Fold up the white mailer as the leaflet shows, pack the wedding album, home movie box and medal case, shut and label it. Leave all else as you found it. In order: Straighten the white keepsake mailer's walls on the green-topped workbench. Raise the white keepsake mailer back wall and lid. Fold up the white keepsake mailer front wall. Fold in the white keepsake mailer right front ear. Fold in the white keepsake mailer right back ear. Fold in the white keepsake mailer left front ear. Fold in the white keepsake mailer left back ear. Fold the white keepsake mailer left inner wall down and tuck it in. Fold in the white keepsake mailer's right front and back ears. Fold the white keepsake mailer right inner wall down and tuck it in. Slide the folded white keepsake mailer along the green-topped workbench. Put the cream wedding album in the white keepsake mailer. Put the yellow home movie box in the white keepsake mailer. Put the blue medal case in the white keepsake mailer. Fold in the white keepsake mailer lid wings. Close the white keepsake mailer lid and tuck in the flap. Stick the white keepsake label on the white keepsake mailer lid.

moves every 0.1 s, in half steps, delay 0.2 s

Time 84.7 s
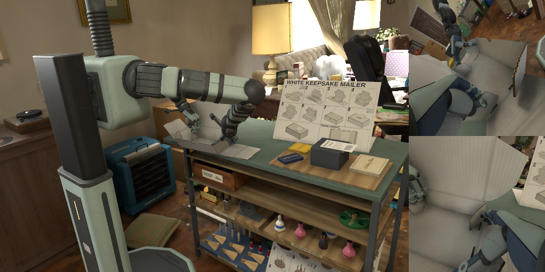C520 R508628577448577537569512572080t513476596i518602596m503603597r490603594e529552482 L475625614504600506421500562000t514468604i518457605m505459605r489461601e394544622

R508472506517498519500
R507472505519500521500i501500500 Lt500476488m499505497r501502499
R503478500519502521500
R500482497520502520500i501501500
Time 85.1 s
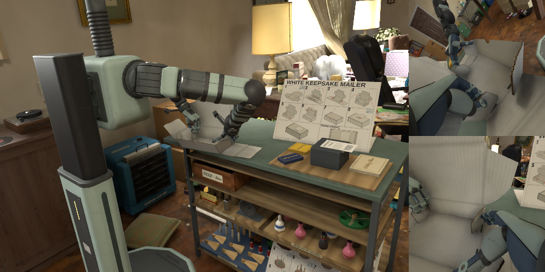C520 R509624579441568543567512573080t513476596i517601597m503603597r490603594e529552479 L475625614504600506421500562000t514468604i518457605m505459605r489461601e394544622

R500490497513502512500
hold
hold
R499500499
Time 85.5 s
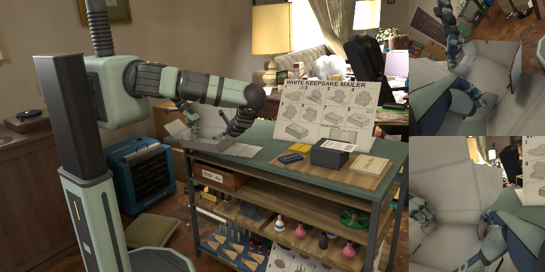C520 R510620579434554551566512574080t513476596i518603596m503603597r490603594e528554476 L475625614504600506421500562000t513467604i518457605m503459604r490461601e394544622

hold
R497498500
R497492500i500499500
R503492503500496500500
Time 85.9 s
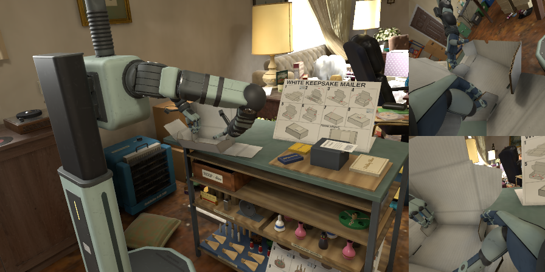C520 R510620579434554552567512574080t513476596i518603596m503603597r490603594e528555475 L475625614504600506421500562000t513467604i518457605m503459604r490461601e394544622

R515496508500490500500
R516498509500490500500
hold
R500498500500498500500
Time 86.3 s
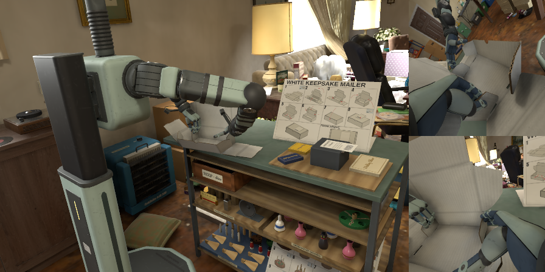C520 R511619579432554549564512576080t513476596i518602596m503603597r490603594e528554476 L475625614504600506421500562000t513467604i518457605m503459604r490461601e395544622

R499498499m501499501
hold
hold
R497498500491498490500e501494507
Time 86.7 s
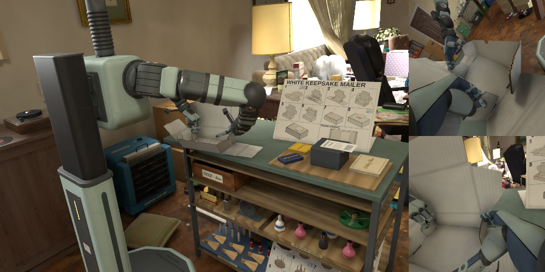C520 R512619580431554548562512577080t513476596i518602596m503603597r490603594e528553477 L475625614504600506421500562000t513467604i518457605m503459604r490461601e394544622

R496498501483496478500
R496498504477496472500m501499500
R496500504477494472500
R494500503477494472500
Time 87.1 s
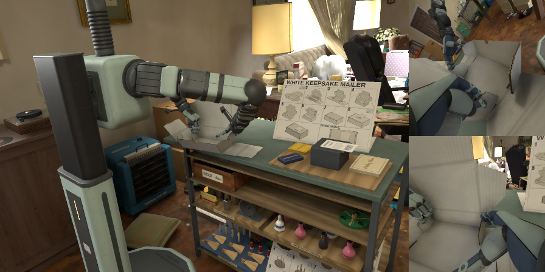C520 R512619580436564542562512577080t513476596i518602596m503603598r490603594e529551478 L475625614504600506421500562000t513467604i518457605m503459604r490461601e395544622

R496502501479496473500m501500500
R497510500487496482500
R497516500495498494500
R497514497i498501500
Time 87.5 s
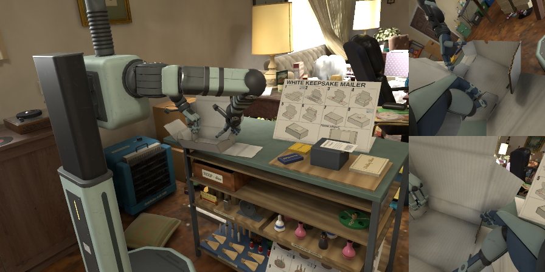C520 R512620581449581529562512577080t513476596i519602596m504602597r490603594e530545485 L475625614504600506421500562000t513467604i518457605m503459604r490461601e395544622

hold
Ri496500500m501499501
Ri495500499 Li498516491m501504498r501503499
R499506499
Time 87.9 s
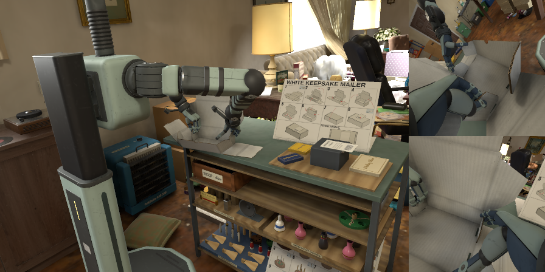C520 R512621580450582528562511577080t513476596i520602596m503604597r490603594e530545486 L475625614504600506421500562000t513467604i518457605m503459604r490461601e395544622

R499510499m502498502
R499514499i495500500m502497502
R497516497i494500500
R497518497
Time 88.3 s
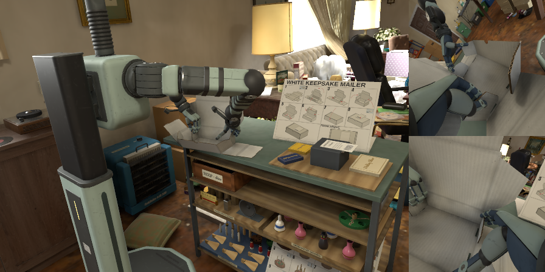C520 R512622581451582528562511578080t513476596i520602596m502605597r490603594e530546486 L475625614504600506421500562000t513467604i518457604m504458605r490461601e395544622

R496518496m503495502
Ri493500499m504495502
Ri492501499m505493503
R496512496
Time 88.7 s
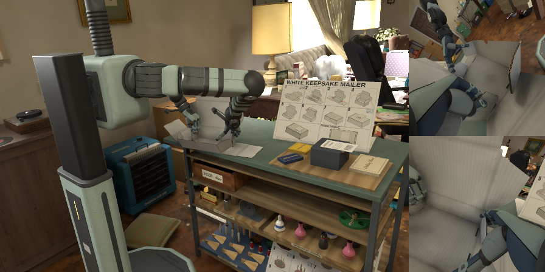C520 R512623581452582529563509577080t513476596i520601597m501606596r490603594e529546486 L475625614504600506422500562000t513467604i518457604m504458605r490461601e395544622

Rm505492504
R496514496i491501498
R495518494m506491504 Lr500504498
R493522493i490502498m506490504
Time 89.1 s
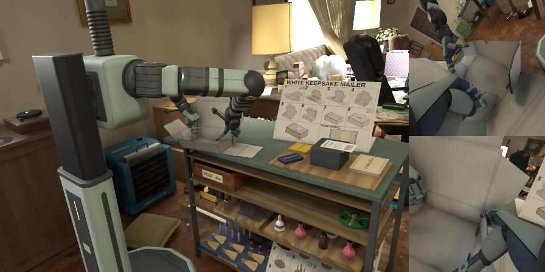C520 R512623581452583529563509577080t513476596i520601597m501606596r490603594e529546486 L475625614504600506422500562000t513467604i518457604m504458605r490461601e395544622

R493526493i490502498
R493526493m507489504
Ri489502498m507487505
Ri489502497
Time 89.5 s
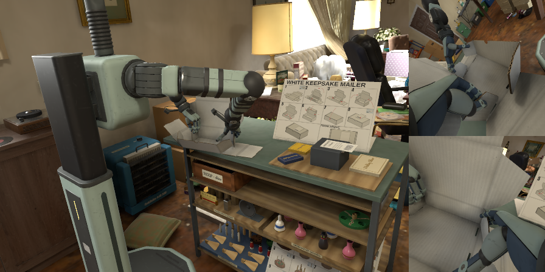C520 R512624581453583531563508577080t513476596i520601597m502607595r490603594e529547486 L475625614504600506422500562000t513467604i518457604m504458605r489462601e395544622

Ri488502498m507485506
Ri488502497
Ri487502497m507484506
R495518494485498513500m508483506 Lt499488495i499508496m500502499r501502499
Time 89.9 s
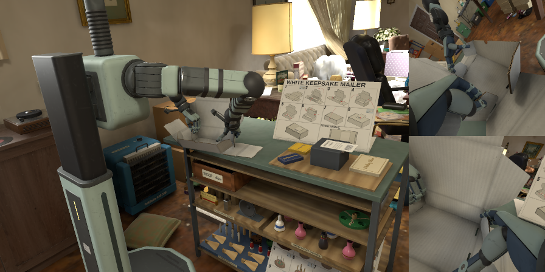C520 R512624581453583531563507577080t513476596i520602597m502607595r490603594e529547486 L475625614504600506422500562000t513467604i518457604m504458605r489462601e395544622

R496510496471498521500m508482506 Lt500501500i500501500m500501500r500501500
R496510496468498524500i486502497 Li500499500m500499500r500499500
Ri486503496m508480507
R492520491i485505495m507479507 Lt500499500i500499500m500498500r500498500
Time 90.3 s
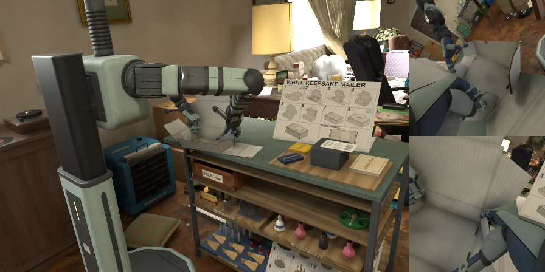C520 R513622581449583524562517576080t513476596i520600598m502607595r490603594e529545488 L475625614504600506422500562000t513470604i517456605m504458605r489462602e395544622

R492520491490498509500i486507493m507478507 Lt500500499i500499500m500498500r500498500
Ri486508493m507477508 L497488500501496499500t500504499i500495500m500495500r500495500
Ri486509492m508476508 L496468501506490495500t500509499i500490500m500489500r500489501
R489522491i486509492m508475508 L492454497510486491500t499511500i500488500m500487500r500486501
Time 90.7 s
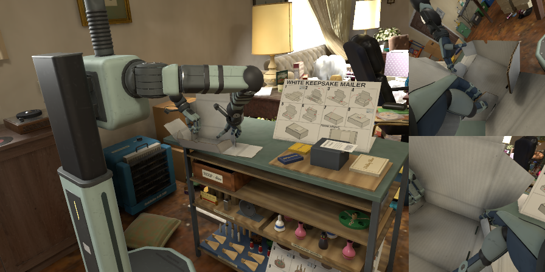C520 R513622581447582521562521575080t513476596i518597599m502607595r490603594e529543491 L475625614504600506421500562002t513470604i517455605m504456605r489459601e395544622

Ri486509492m508474508 L482450489512484492500t499511501i500487501m499487501r500486500
Ri486509492m508473508 L473456479510486493500t500510501i500488501m499488501r500486500
Ri486509492m508472508 L465468467509492495500t500509500i500490500m499490500
Ri486509491m508470508 L458480457507496496500t500505500r500491500
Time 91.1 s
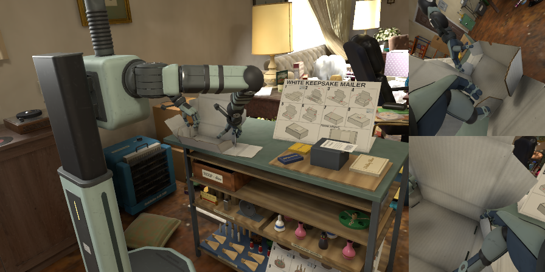C520 R513622581448583521563521575080t513476596i517600597m502608595r490603594e529543491 L473615613508599514415500553029t512482604i517440605m504441605r489443602e387540624

L457484452504498496500e460500501
Ri487509491m507468508 L457486452504500496500i500499500e462502499
Ri487509492m507468508 L457488452m500499500e465502499
Ri488510492m507469507 L465490461504500499500
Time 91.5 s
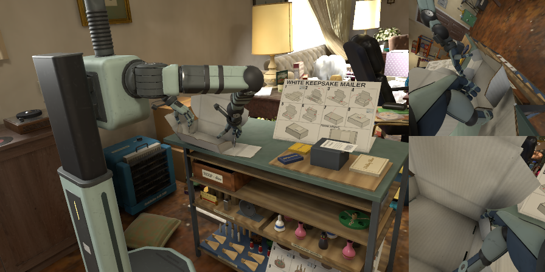C520 R513623581448583521563521575080t513476596i516601596m503606595r490603594e529543491 L464611604511598519414500550043t512489604i517432605m503433605r489433602e377537625

Ri489511491 L483496481
Rm506470506 Lt501501500
hold
Ri490512490
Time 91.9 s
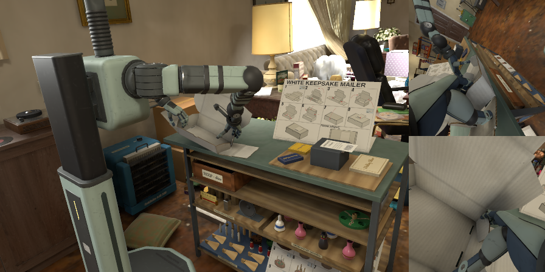C520 R513623581447582520562522575080t513476596i516600597m504604597r490603594e529544491 L458609598512597522414500550043t512488604i517432605m503432605r489432602e371537625

hold
Ri490513489m506470505
Ri491513489 L497500500
Lt500501500
Ri491514488
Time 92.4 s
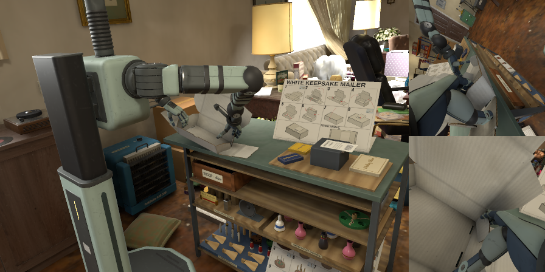C520 R513623581447582520562522575080t513476596i516600597m504604597r490603594e529544491 L459609598512597521414500550044t513489604i517432605m503432605r489432602e372537625

R489516491
hold
Rm506469505
Ri491513489 Lt500502500
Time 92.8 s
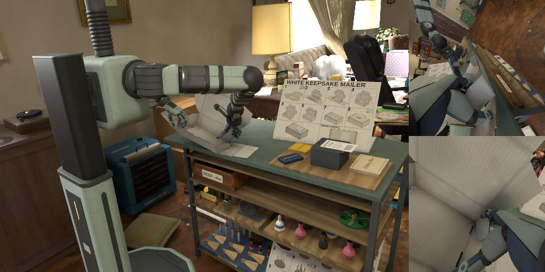C520 R513623581447582520562522575080t513476596i517602596m504604597r490603594e529544491 L458609598512597521414500550044t513489604i517432605m503432605r489432602e371537625

R486516494487496501500
R482514495482496495500
R479514497479496492500e492496539
R480510499479496489500
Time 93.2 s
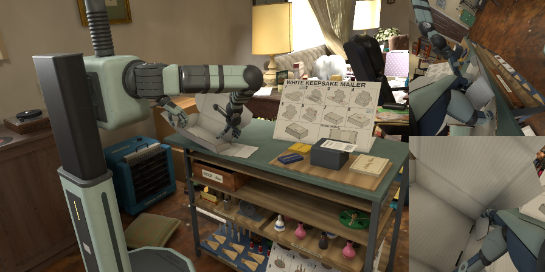C520 R512623581450585517562522575080t513476596i519605594m503602598r490603594e529543492 L458609598512597522414500550044t512489604i517432605m503432605r489432602e371537625

R485510498481496488500i488501498
R486508496484496488500i491496502m503496500 Lt501500500
R486508496484494488500i492493505m503502501 Lt500499500
R486508496482494486500i493490506m502507500
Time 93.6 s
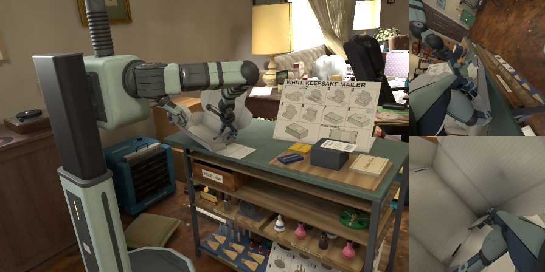C520 R509624581460591505562524574080t513476596i516615586m507575602r490603594e528540500 L458609598512597521414500550045t512490604i517432605m503432605r489432602e371537625

R482510498484496485500i494489507m503511499
R482512498485496486500i494487508m503514498
R486508496489498491500i495487508m502516498
Ri495486508m502518496
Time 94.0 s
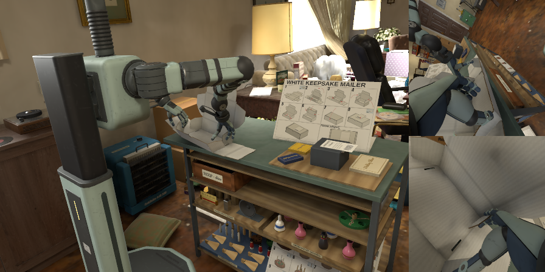C520 R506625581471596494562523575080t513476596i516611589m507580603r490603594e525537508 L458609598512597521414500550045t513490604i517432605m503432605r489432602e371537625

Ri496486508m502519495
Ri496488506m502518493
Rm503519492
R499502499500500503500i497494503m503517492
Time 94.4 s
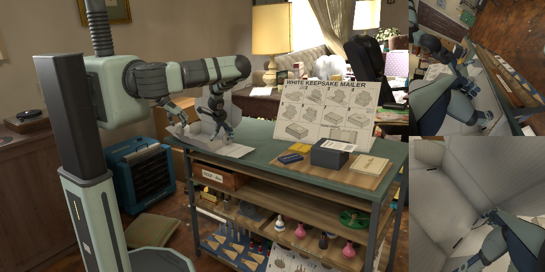C520 R506625581475596491563523574080t513476596i516603595m504592601r490603594e523537512 L458609598512597521414500550045t513490604i517432605m503432605r489432602e371537625

Ri498497501m504511494
R499500499i498501500m502503498
Ri499503499m500499501
Ri500504498m500496502
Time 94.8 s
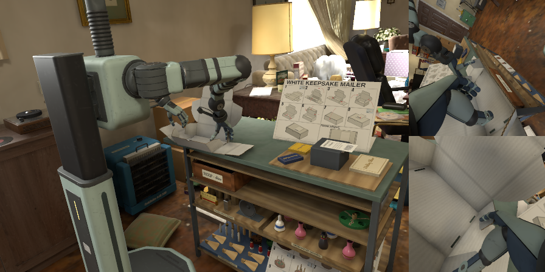C520 R505626581473596491562525574080t513476596i513594600m506613592r490603594e523537512 L458609598512597521414500550045t513490604i517432605m503432605r489432602e371537625

Ri502505498m499494503 L501500507499502501500t500502500i500498500m500497500r500497500
Ri501506497m499493504 L511500536491504505500i500497500
Ri502506497m499493504 L522500564485506511500t500502500
Ri502505497m500494503 L527498575481508512500
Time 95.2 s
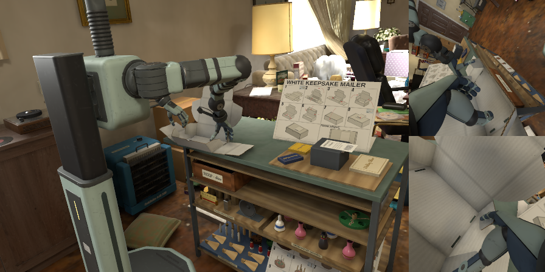C520 R505626581473596491562525574080t513476596i515598598m505609594r490603594e523537512 L459610600511597520414500551047t513490604i517431605m503431605r489431602e371537625

Ri502504497m500494503 L527498575481508512500
Ri501504498m500495502 L523500573484508512500
Ri501503498 L523500573484508512500
Rm500497501 L523498573484508512500
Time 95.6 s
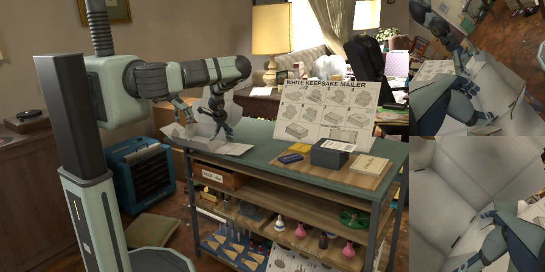C520 R505626581473596491562525574080t513476596i517602596m504604597r490603594e523537512 L464610613505600508417500556049t512491604i517429605m503430605r489430602e378535625

L522498564485506511500
L514496536491502505500
Ri499501500
Ri498500500 L497498500
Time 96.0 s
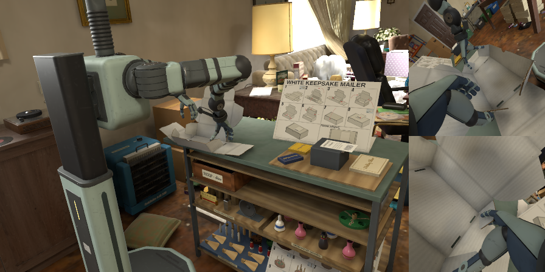C520 R505626581473596491562525574080t513476596i519603595m503601598r490603594e523537512 L469610630496600495421500561049t512491604i517429605m503430605r489430602e394534623

Rm501499500
Rm501500500
Ri498500500
Rm501501500 L500506497t500497500i500503500m500502500r500503500
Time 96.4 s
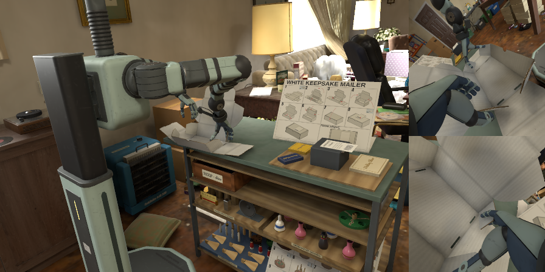C520 R505626581473596491562524574080t513476596i518603595m503601598r490603594e523537512 L469609630496600495420500560049t512491604i517429605m503430605r489430602e396534623

L501526499497502503500t500494500i500506500m500505500r500505500
Ri498499500 L504546502494502505500r500505500
Rm502501500 L507554502493500507500t500495500i500505500m500505500r500505500
L507546502494500505500t500496500i500505500m500505500r500505500
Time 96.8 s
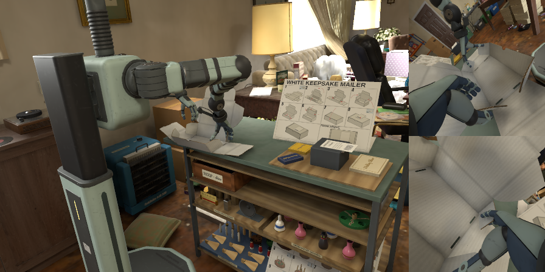C520 R505626581473596491562524574080t513476596i518603596m503602597r490603594e523537512 L469613630494600493421500561042t513488604i517433605m503433605r489433602e398535622

Ri498500501 L503526497497500503500t500496500m500505500r500505500
L503506495t500496500i500504500m500505500r500505500
L500498492t500496500i500504500m500505500r500505500
Ri498499500 L503498492t500496500i500504500m500505500r500505500
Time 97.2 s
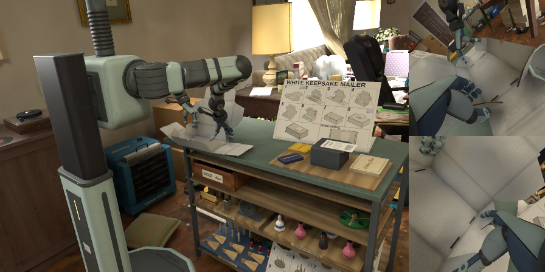C520 R505626581473596491562524574080t513476596i518602596m504603597r490603594e523537512 L471621631491599489421500561033t513484604i517438605m503438605r489438602e406541619

L503498492t500496500i500504500m500505500r500505500
L503498492t500496500i500504500m500505500r500505500
L502498493t500496500i500504500m500505500r500505500
L502498493t500495500i500504500m500505500r500505500
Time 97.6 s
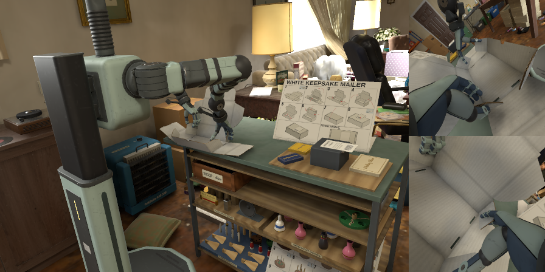C520 R505626581473596491562524574080t513476596i518602596m504603597r490603594e523537512 L472621629491599489421500561022t513479605i517444605m503445605r489445602e406541619

Rm501500500 L502500490t500495500i500504500m500505500r500505500
L502500490t500495500i500504500m500505500r500505500
Ri497500500m500501500 L502498490t500495500i500504500m500505500r500505500
Rm500500499 L502498493t500495500i500504500m500505500r500505500
